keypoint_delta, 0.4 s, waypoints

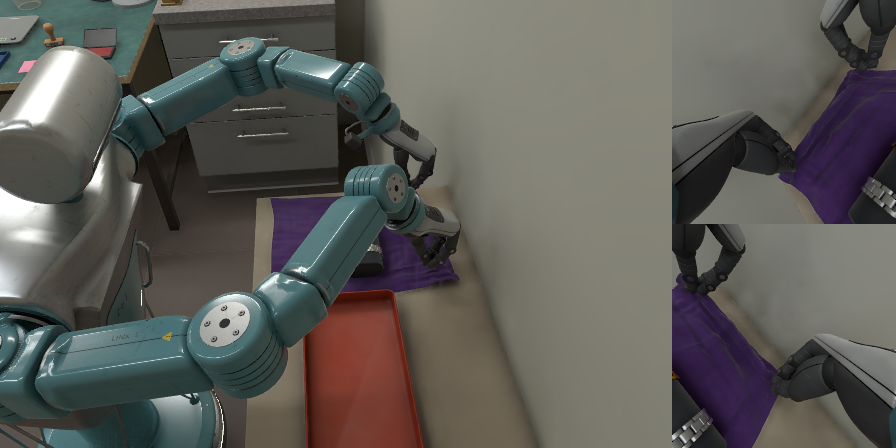R 143 667 576, 1 100 0, 97 -1 25, 0, tips 15 42 125, 21 51 125, 4 47 126. L 132 667 766, 1 100 0, -99 1 16, 0, tips 14 -41 126, 22 -50 125, 4 -49 126. Base. Camera 717, -2 71 70, 100 2 0

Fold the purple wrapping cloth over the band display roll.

R497494500500499501500499501t501505498i500497499m500502499 L498494500500500500500500500t501490497i499505499m500505498 B500500500
